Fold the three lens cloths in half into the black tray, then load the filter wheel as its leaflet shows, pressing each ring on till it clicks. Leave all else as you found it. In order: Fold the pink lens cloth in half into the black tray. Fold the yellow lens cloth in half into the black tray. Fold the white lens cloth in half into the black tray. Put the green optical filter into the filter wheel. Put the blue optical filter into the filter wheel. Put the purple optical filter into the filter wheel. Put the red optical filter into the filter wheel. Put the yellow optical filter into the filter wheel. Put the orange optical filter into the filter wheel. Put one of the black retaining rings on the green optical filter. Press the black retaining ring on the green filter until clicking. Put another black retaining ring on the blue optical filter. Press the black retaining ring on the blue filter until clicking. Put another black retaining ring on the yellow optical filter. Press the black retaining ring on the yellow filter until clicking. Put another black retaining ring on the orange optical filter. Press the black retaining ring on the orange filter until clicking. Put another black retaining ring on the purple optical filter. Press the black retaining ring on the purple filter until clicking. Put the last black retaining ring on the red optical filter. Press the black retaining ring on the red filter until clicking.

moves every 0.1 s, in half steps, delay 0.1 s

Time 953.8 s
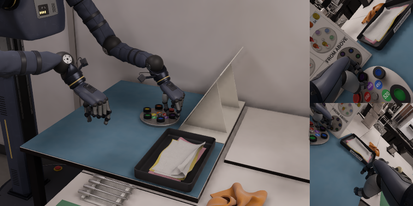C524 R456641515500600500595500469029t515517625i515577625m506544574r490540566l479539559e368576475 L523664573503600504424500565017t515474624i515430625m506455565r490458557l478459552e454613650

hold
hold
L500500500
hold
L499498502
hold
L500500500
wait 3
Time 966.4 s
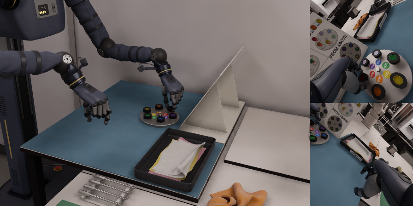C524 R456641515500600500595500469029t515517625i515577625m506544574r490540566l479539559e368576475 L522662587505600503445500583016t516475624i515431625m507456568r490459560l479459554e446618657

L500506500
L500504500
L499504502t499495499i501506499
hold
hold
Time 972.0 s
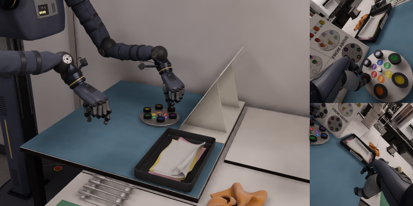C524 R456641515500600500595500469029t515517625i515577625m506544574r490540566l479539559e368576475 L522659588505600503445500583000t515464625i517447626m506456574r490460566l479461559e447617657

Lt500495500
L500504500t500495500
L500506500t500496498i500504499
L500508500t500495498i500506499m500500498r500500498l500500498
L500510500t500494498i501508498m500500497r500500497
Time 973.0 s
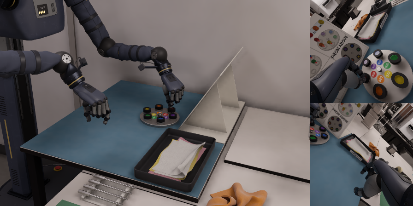C524 R455641515501600500595499469029t515517625i515577625m506544574r490540566l479539559e368576475 L522660588505600503445501583000t515460624i517450625m506456569r491460561l479460555e447617657

L500530503m500500497l500499498
Lt501489495m500500497r500499498l500500498
Li501509496m500500497r499499498l500500498
Lt501490496i501509496m500499498l500499498
Lt501490496m500499498r499499499
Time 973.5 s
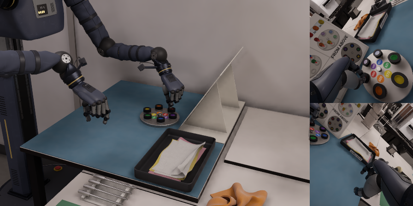C524 R455641515501600500595499469029t515517625i515577625m506544574r490540566l479539559e368576475 L522661588505600503445501583000t515460623i518450625m506456563r490459557l478459552e447617657

L500528500r500499499
Lt501491496i501508496r500498499
L500526500i501507497
L502514501t501499499i500499500m500500503r500500502l500501501
L500502500t500515501i498482503m500501506r500501504l501502503
L500494500t500525501i499471502m500501510r500501506l501502507
L500490500t499526501i498472501m500501508r500501504
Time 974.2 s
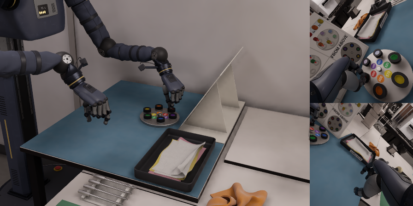C524 R456641515500600500595500469029t515517625i515577625m506544574r490540566l479539559e368576475 L522660588504600503445500583018t515478624i518433626m506456571r490459561l479461556e447618658

Lt500514500i497471500m500500505
L498498499t500504500i497492499m500500502r500500502l500500502
Lt501499501i499500500r500500502
Li500504500r500500502
Lt500498500i500503500r500500502
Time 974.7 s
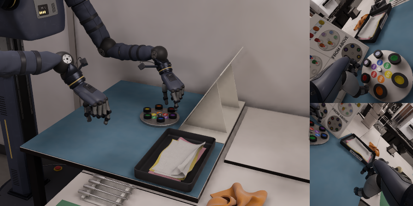C524 R456641515500600500595500469029t515517625i515577625m506544574r490540566l479539559e368576475 L522659588505600503445500583032t515485624i515421626m506457574r490459564l479461559e447617657

Li500502500
Lt500499500r500501501
Li500501500
Lt500499500i500501500
Lt500499500
L500504500
L500510500
L500514500
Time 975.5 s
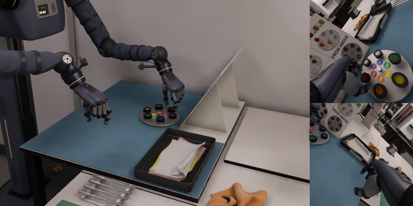C524 R456641515500600500595500469029t515517625i515577625m506544574r490540566l479539559e368576475 L522660588505600503445500583028t515483624i515423626m506457574r490460566l479461559e447617657

L500518500
L500516500
L497512500
hold
L500502500
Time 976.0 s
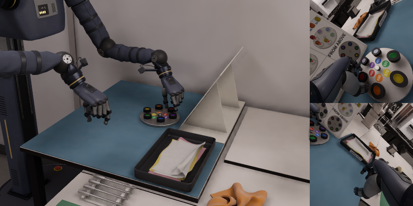C524 R456641515500600500595500469029t515517625i515577625m506544574r490540566l479539559e368576475 L522664588505600503445500583028t515483624i515423626m506457574r490460566l479461559e446618657

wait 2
Lt500496500i500504500
Li500505500
Lt500496500i500505500
Lt500496500i500505500
Li500505500
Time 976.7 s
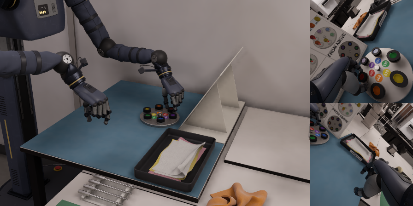C524 R456641515500600500595500469029t515517625i515577625m506544574r490540566l479539559e368576475 L522664588505600503445500583021t515478624i515428626m506457574r490460566l479461559e447618657

Lt500497500i500501500
Lt500496500
hold
Lt500496500
Lt500498500i500505499
Lt500495499i500510498m500500497r500500498l500500498
Lr500500497
Lt500494498i501509498m500500497r500500497l501500497
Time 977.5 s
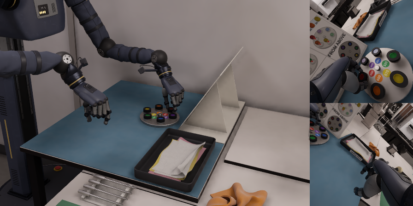C524 R456641515500600500595500469029t515517625i515577625m506544574r490540566l479539559e368576475 L522664588505600503445500583016t515474624i515430625m506456572r490460564l479461558e447618657

Lt500493498m500500497r500500497
Lm500500497r500500497l501499498
Lm500500497r500500497l500500498
hold
Lm500500497r500499498l500500498
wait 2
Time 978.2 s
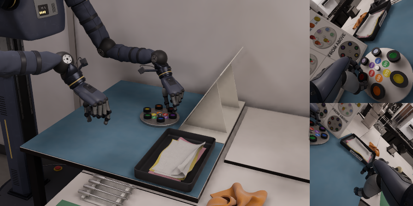C524 R456641515500600500595500469029t515517625i515577625m506544574r490540566l479539559e368576475 L522664588505600503445500583016t515474624i515430625m506456566r490460559l479460554e447618657

Lm500499499r499499499l500499499
hold
hold
L500498500
L500496500
L500494500
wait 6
Lt500497499i500504499
Lt500499500i500499500
Lt500501500i500498500
L499496502t500503500i500497500
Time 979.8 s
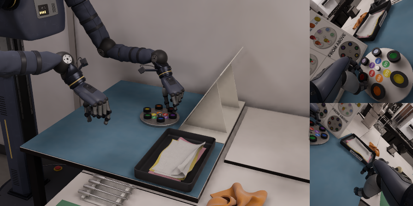C524 R456641515500600500595500469029t515517625i515577625m506544574r490540566l479539559e368576475 L522663588505600503445500583018t515475624i515429625m506455565r490459558l478459552e447618657

Lt500504500i500496500
Lt500507500i500494500m500501502r500500502l500500502
Lt500506500i500496500m500501505r500500503l500501504
Lm500501507r500500504
Lt500502500m500500506r500500504l500500503
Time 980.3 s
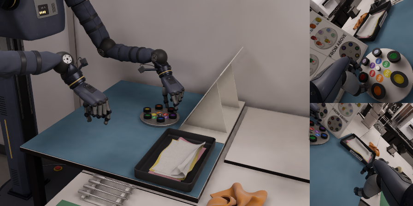C524 R456641515500600500595500469029t515517625i515577625m506544574r490540566l479539559e368576475 L522663588505600503445500583028t515483624i515423625m506457569r490459561l478460556e447618657

Lm500500504
Lr500500502l501500502
Lm500500501r500500502
Lm500500501
Lr500501501l500501501
L500494500r500501501
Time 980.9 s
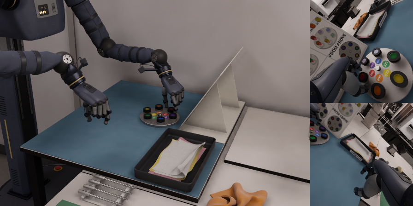C524 R456641515500600500595500469029t515517625i515577625m506544574r490540566l479539559e368576475 L522663588505600503445500583029t515484624i515423625m506457574r490459565l479460559e447618657

L500484500
L500470500
L497458500500498500500
L487448502
L471440506500498500500
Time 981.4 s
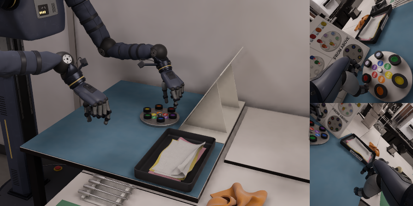C524 R456641515500600500595500469029t515517625i515577625m506544574r490540566l479539559e368576475 L521654588505600503444500583029t515484624i515423625m506457574r490460566l478461559e447617658

L455440506502496501500
L446448503502494501500
L445458502500494500500
L448468502499494502500
L455478500
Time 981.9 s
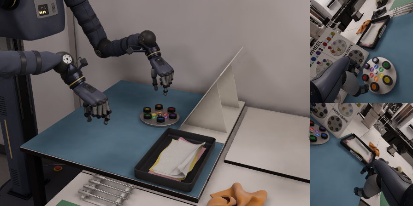C524 R456641515500600500595500469029t515517625i515577625m506544574r490540566l479539559e368576475 L508642589505600503440501580029t515484624i515423625m506457574r490460566l478461559e441620662

L464486498502498501500
L477492499502498501500
hold
L499500502
hold
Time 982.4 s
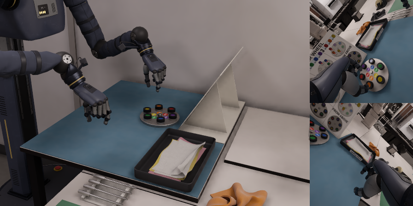C524 R456641515500600500595500469029t515517625i515577625m506544574r490540566l479539559e368576475 L502640589504600503439500579029t515484624i515423625m506457574r490460566l478461559e439621662

hold
L500500500
hold
hold
hold
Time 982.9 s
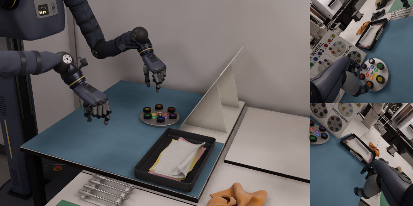C524 R456641515500600500595500469029t515517625i515577625m506544574r490540566l479539559e368576475 L502640589504600503439500579029t515484624i515423625m506457574r490460566l478461559e439621662

hold
hold
hold
hold
hold
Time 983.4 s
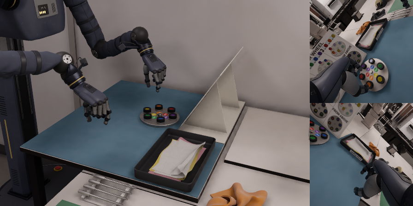C524 R456641515500600500595500469029t515517625i515577625m506544574r490540566l479539559e368576475 L502640589504600503439500579029t515484624i515423625m506457574r490460566l478461559e439621662

done
